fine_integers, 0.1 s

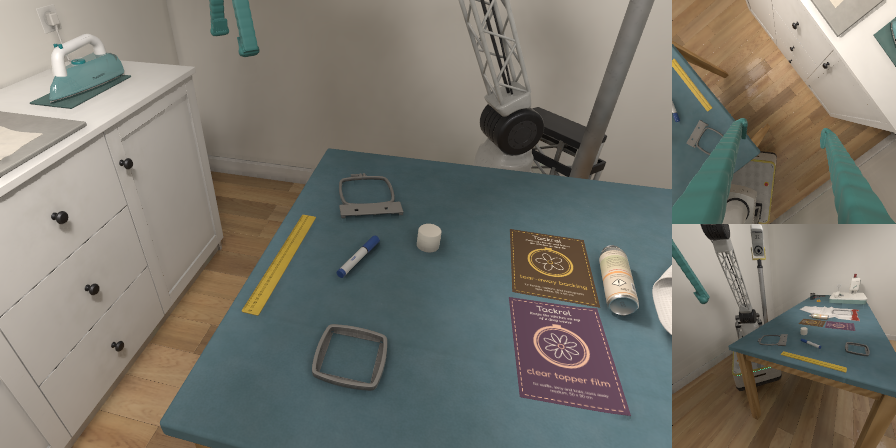R 827 -276 303, 0 0 -100, 0 -100 0, 190. Camera 1196 889 613, -40 -70 -60, -87 50 -1
82674,-27550,30311,-31415,6,14,19000

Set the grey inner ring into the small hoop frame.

82837,-26267,29990,-31457,-268,-104,15000
